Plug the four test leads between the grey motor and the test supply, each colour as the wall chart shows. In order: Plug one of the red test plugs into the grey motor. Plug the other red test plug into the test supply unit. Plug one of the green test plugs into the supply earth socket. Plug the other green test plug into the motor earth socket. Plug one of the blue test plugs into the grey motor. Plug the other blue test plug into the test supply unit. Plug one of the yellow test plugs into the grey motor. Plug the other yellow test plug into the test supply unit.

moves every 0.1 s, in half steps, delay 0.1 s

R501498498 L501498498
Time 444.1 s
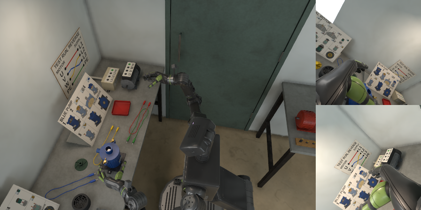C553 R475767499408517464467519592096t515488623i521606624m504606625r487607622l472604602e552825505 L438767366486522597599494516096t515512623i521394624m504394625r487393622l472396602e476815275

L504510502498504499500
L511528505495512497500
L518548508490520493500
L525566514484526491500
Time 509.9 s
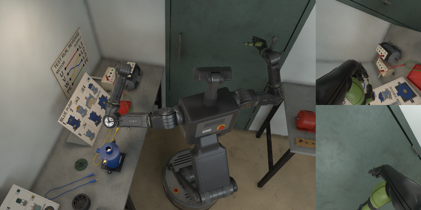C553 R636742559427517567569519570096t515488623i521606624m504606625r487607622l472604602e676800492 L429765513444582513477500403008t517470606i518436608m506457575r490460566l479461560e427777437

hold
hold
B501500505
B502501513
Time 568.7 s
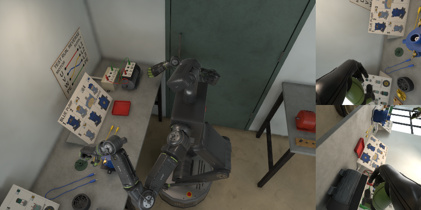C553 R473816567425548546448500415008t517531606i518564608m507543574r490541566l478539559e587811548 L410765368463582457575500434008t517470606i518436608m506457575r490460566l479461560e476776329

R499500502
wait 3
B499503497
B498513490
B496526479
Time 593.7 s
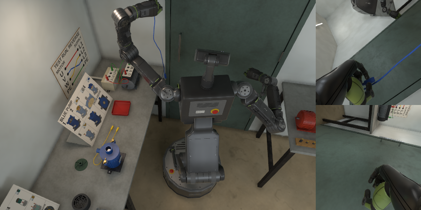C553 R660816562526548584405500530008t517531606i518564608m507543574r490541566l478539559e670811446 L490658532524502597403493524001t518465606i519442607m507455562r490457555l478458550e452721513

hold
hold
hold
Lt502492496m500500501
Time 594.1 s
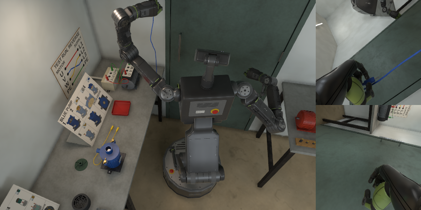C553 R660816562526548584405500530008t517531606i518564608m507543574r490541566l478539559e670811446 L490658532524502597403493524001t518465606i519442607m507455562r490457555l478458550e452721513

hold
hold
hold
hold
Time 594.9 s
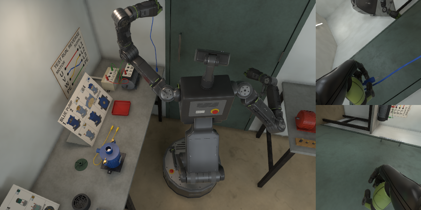C553 R660816562526548584405500530008t517531606i518564608m507543574r490541566l478539559e670811446 L490658532524502597403493524001t519465606i519442607m507455563r490457555l478458550e452721513

L490518498499492497500
L479538493499482493500
L466558487498474490500
L459572483494470489500t500490495i501510494e437564460
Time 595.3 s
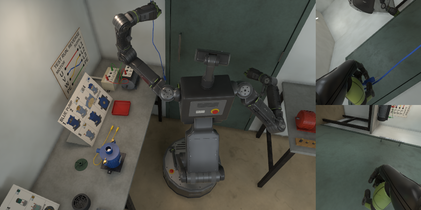C553 R660816562526548584405500530008t517531606i518564608m507543574r490541566l478539559e670811446 L486665530512502599401498512001t519464606i519442606m507455563r490457555l478458550e446728512

L458578485490468489500t501488494i502511493e437566446
L459578488486470487500t501485492i503513492
L462576491484470488500t502484491i502515490
L463576494481472489500t502482489i500517488
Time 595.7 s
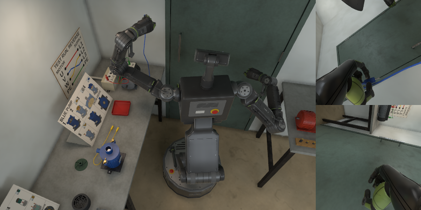C553 R660815562526548584405500530008t517531606i518564608m507543574r490541566l478539559e670812446 L476683527488511599401507488001t519464607i518442607m507455563r490457555l478458550e434741501

L465576495479474488500t502481488i504517488
L466576497477474487500
L466574502476474489500
L467574505475474488500
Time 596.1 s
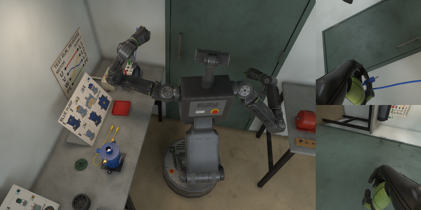C553 R660815562526548584405500530008t517531606i518564608m507543574r490541566l478539559e670811446 L467701526471528591407512466001t519464607i519442607m507455563r490457555l478458550e428752491

L470576508475474488500e483544426
L471578511476474489500
L474580514476476491500
L476582520476476491500
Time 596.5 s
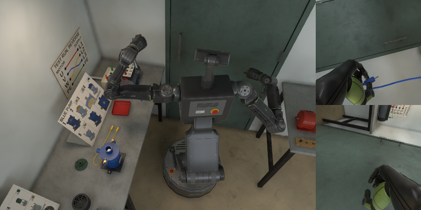C553 R660815562526548584405500530008t517531606i518564608m507543574r490541566l478539559e670811446 L460719527457547577416511446001t519464607i519442607m507455563r490457555l478458550e426761471

L476584524476474491500
L475584530476474491500
L476586537477474492500
L474588541481472493500
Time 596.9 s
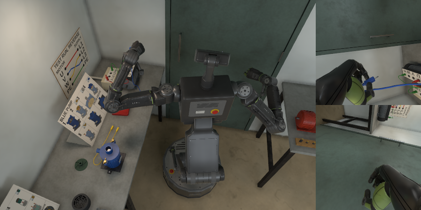C553 R660815562526548584405500530008t517531606i518564608m507543574r490541566l478539559e670811446 L454739532447563557430505429001t519464607i519442607m507455563r490457555l478458550e428764454

L474586547482470496500
L474584552484470497500
L473580558487472500500
L471576562491470505500
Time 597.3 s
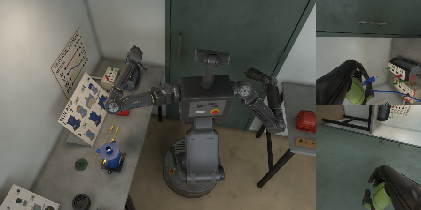C553 R660815562526548584405500530008t517531606i518564608m507543574r490541566l478539559e670811446 L448759542438570535448496415001t519464607i519442607m507455563r490457555l478458550e429761453

L469572567494470508500
L467570571497470512500
L468568573500468515500
L470564574503468517500
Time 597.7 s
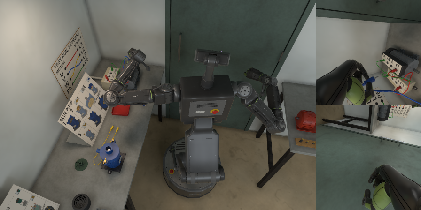C553 R660815562526548584405500530008t517531606i518564608m507543574r490541566l478539559e670811446 L440775555426565516470489405001t519464607i519442607m507455563r490457555l478458550e426761467

L471556572504470520500
L473552569505470522500
L473548563509472524500
L475544559509474524500
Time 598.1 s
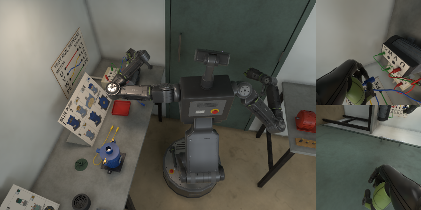C553 R660816562526548584405500530008t517531606i518564608m507543574r490541566l478539559e670811446 L433787569415553500494490401001t519464607i519442607m507455563r490457555l478458550e426770487

L481536551508476521500e514534566
L485528542509480519500
L490518531509486515500
L493514519504490511500
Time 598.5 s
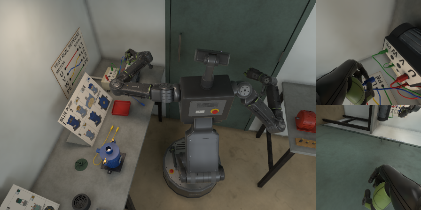C553 R660816563526548584405500530008t517531606i518564608m507543574r490541566l478539559e670811446 L429794578409541489510496401001t519464607i519442607m507455563r490457555l478458550e429776499

L496506509t501482489i504516489
Lt500487492i503513492m500500499
Lt499491495i502509495
Lt499492495
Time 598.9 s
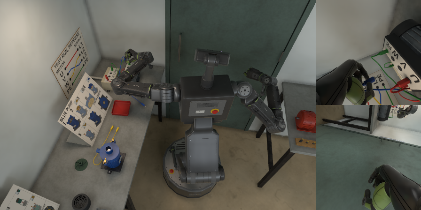C553 R660816562526548584405500530008t517531606i518564608m507543574r490541566l478539559e670811446 L428794579409538488512496401001t519465607i518442607m507455562r490457555l478458550e430777501

L500500500
L500510500500496500500
L498522499498492499500
L498536499498488499500
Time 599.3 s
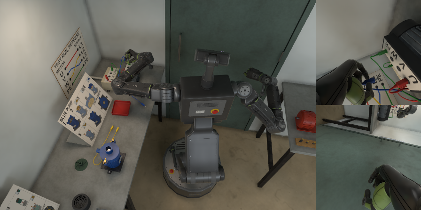C553 R660816562526548584405500530008t517531606i518564608m507543574r490541566l478539559e670811446 L428797579409539485515496401001t518465606i519442607m507455562r490457555l478458550e431778502

L499544497498486499500
L498542499498490499500
L498536499498494499500
L500526500
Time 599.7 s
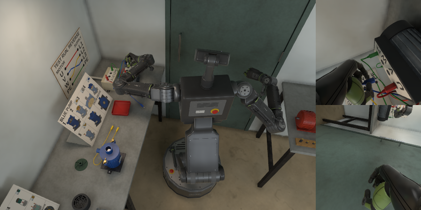C553 R660816563526548584405500530008t517531606i518564608m507543574r490541566l478539559e670811446 L428806578411539477522494403001t518465606i519442607m507455562r490457555l478458550e432782504

L502516501
L500508500
hold
hold
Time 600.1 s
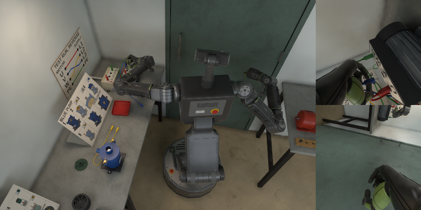C553 R660816562526548584405500530008t517531606i518564608m507543574r490541566l478539559e670811446 L428809578411539477523494403001t517465606i519442607m507455562r490457555l478458550e433783504

hold
L501500498510496502500
L501500498519492507500
L501504498520492509500
L501506498516492509500
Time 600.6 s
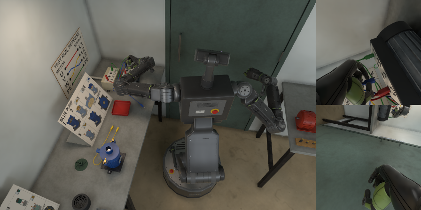C553 R660816562526548584405500530008t517531606i518564608m507543574r490541566l478539559e670811446 L428809578410538477526504404001t517465606i519442607m507455562r490457555l478458550e433784505

L501504498511494505500
L500502500509496504500
hold
hold
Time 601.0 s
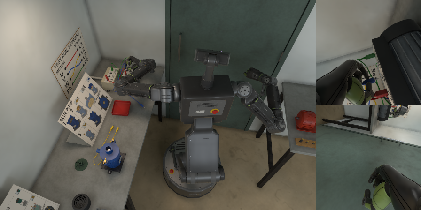C553 R660816562526548584405500530008t517531606i518564608m507543574r490541566l478539559e670811446 L428810578410536477530513405001t517465606i519442607m507455562r490457555l478458550e434786505

hold
L501504498
L501510498
L501510498
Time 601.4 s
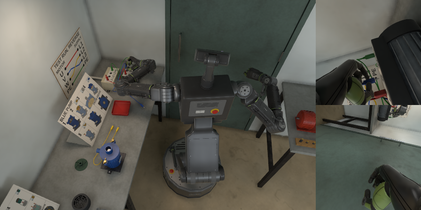C553 R660816562526548584405500530008t517531606i518564608m507543574r490541566l478539559e670811446 L428811578410536477530513405001t517465606i519442607m507455562r490457555l478458550e434786505

L500506500
L500504500
L500506500
L500506500
